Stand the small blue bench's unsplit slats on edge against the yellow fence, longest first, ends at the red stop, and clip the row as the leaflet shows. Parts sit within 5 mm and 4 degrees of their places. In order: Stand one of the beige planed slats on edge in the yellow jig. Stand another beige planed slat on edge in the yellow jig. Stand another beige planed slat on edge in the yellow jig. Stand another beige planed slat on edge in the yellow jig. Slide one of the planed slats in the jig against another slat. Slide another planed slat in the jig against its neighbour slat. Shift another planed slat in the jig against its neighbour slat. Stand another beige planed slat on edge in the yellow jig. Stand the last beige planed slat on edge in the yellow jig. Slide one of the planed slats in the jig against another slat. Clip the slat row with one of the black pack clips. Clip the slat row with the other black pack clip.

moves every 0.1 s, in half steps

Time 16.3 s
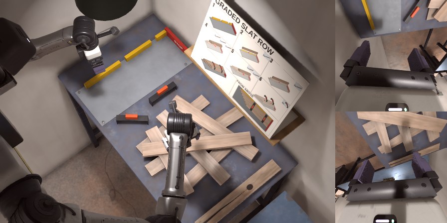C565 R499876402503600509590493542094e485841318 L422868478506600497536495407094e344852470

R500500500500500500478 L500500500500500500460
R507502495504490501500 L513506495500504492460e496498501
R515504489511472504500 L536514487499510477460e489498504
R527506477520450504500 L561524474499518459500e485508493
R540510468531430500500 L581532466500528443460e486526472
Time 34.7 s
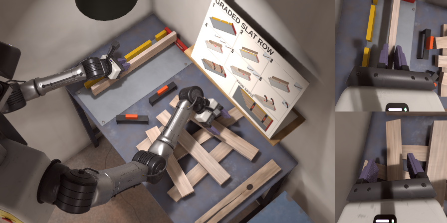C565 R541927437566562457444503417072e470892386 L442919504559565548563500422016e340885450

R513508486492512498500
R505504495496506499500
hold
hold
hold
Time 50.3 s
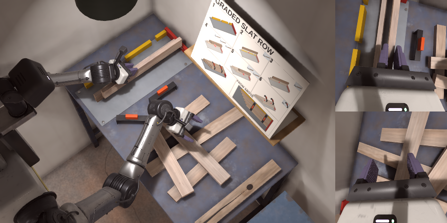C565 R513921429570569479455519413073e446894364 L450919499560564548563500422016e342895466

R516518454481530502500 L500500502
R518518455481530502500
R518520455481532502500
R517518459483530502500
R514516462483526502500
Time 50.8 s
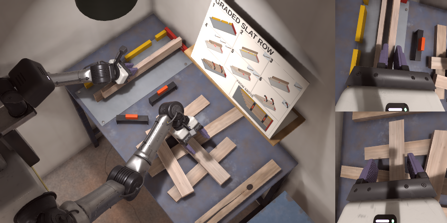C565 R518926417558564449432504427073e450888369 L450919499560564548562500422016e342895466

R510512472487520501500
R506506481492514500500
R502502490
hold
hold
hold
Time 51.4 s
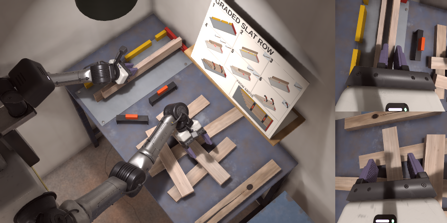C565 R519927413553561441426500433073e453884371 L450919499560564548562500422016e342895466

hold
hold
R502508498 L502514500
R505516495 L502530500
R508524490500502500500 L500540500
R514534485 L500544500e502514480
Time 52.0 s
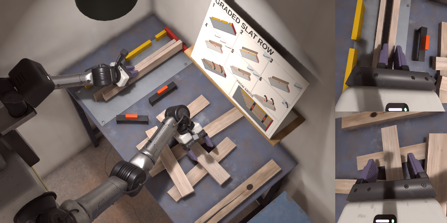C565 R520932411553561441425500434073e453883371 L450926499560564548562500422016e342896465

R514540485 L500544502
R513540486 L502540500
R510534492 L498530502
R507526495 L495518503
R503516497 L495510503
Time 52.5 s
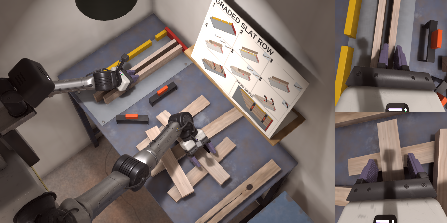C565 R523941408553561441425500434073e456878375 L450935499560564548562500422016e343898462

R500510498 L500504502
hold
R502502500
hold
R500500500
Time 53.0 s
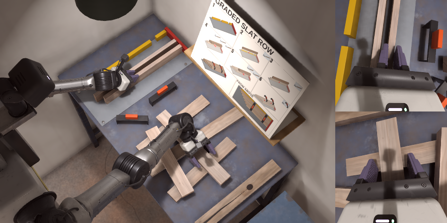C565 R523942408553561441425500434073e457876376 L450935500560564548562500422016e343898462

R500498500500500502470 L500500500500500500510
L498500500500500500507
hold
L497500497
hold
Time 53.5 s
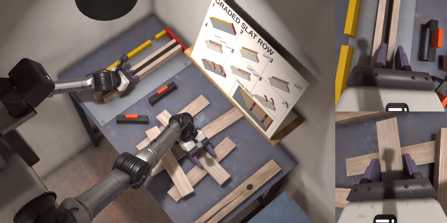C565 R523941408552561441425500434059e457876376 L450935499560564548562500422023e342898462

L498498498
L498496500
L498496500
L500494500
R500492500 L502486500
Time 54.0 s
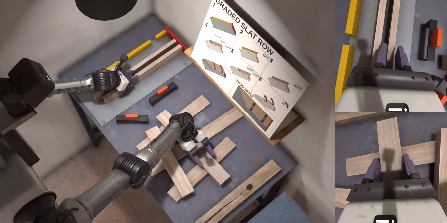C565 R523941408552561441425499434053e457876376 L449934499560564548563500422023e341898462

R500480500 L502478500
R500466502 L501472496
R499456506502496498500 L502468492498500498500
R494454517507490497500 L502462490497500497500
R488460528511484498500 L501458488495500497500
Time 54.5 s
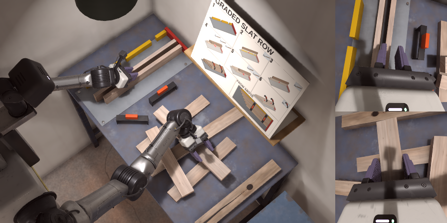C565 R522931410556563446429503430053e454885368 L450925497561564547562497422023e341896464

R482464543515476499500 L502452482495500495500e498500502
R479468551516470499500e471530483 L505448478495500495500
R476472552519468498500 L506450475493500494500
R476472554519468498500 L505454478491500494500
R478472553519468498500 L505462478491500494500
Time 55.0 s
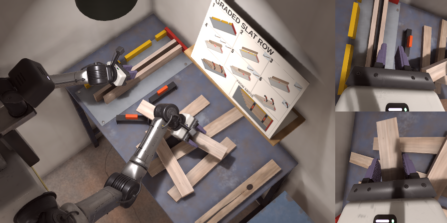C565 R516923424568569474451516414053e447893364 L450912491564564542562489422023e340896465

R479474551519470498500 L507468477490500492500
R477478550518470500500 L508476473486500489500
R476482554518468500500 L506484473483500486500
R476488554521468498500 L506490473481500486500
R474494554521468498500 L506492473483500486500
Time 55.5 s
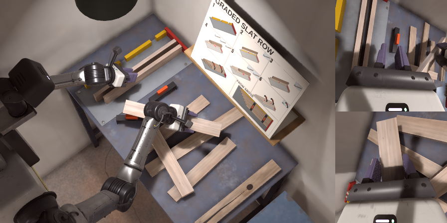C565 R509918439572569508478533408053e444896361 L452907484571562533560471426023e340897464

R472494553521468498500 L506492475483500484500e494514480
R474494554520468500500 L506492475483500484500
R474494552518468500500 L506494471481500486500
R475494550517470498500 L506492471479500485500
R473494549519470498500 L506492473481500484500
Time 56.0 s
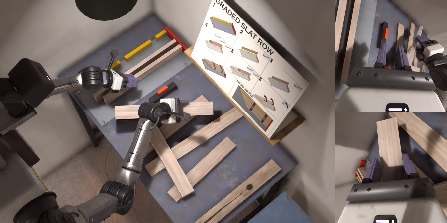C565 R502917453566564540506549413053e443898359 L454905477580556523554450433023e339900459

R472494551520468500500 L506492475483500484500
R472494553520468500500 L506492475483500486500
R472492553518468500500 L506492475483500486500
R470492553519466498500 L505492478485500486500e499512477
R471494551519466498500 L504494480486500489500
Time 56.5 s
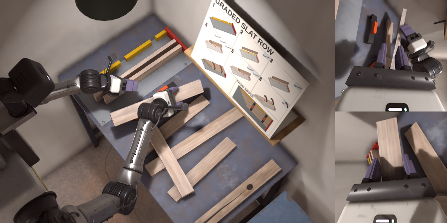C565 R495915466552554566529562427053e445898358 L455903471586548516547434441023e337903454

R473494547518470500500 L503496484489500494500
R476494544516474499500 L502498492495500497500
R480494535512478501500 L500500498498500498500
R487496522508486502500
R494498509504492501500e501498504
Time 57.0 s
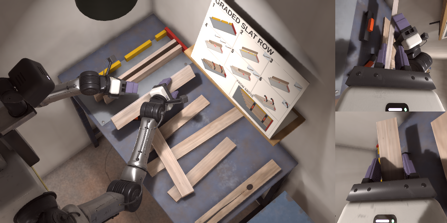C565 R489914476535543583544570444053e450894360 L455902468588546513545430445023e337904452

Re498502502
hold
hold
L506508493500502500511
L511518486
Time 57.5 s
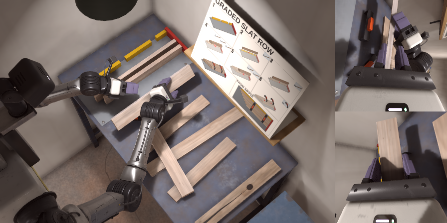C565 R489914477535543583545571445053e449895360 L456903467588546513544430444023e337905452

L517530477
L520536472
L517528477
L509516488
L503506495
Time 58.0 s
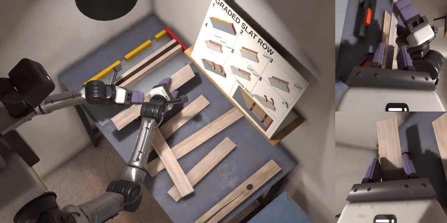C565 R489914476535543583545571445053e449895360 L460910462588546512544430445034e340907447

hold
hold
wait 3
L500500502500500498473
hold
hold
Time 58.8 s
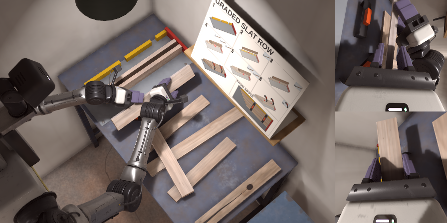C565 R489914476535543583545571445053e449895360 L460910462588545513544429444030e340907446

hold
hold
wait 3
R500500502500500500520
R499500504 L499500504
R497500505 L497500505
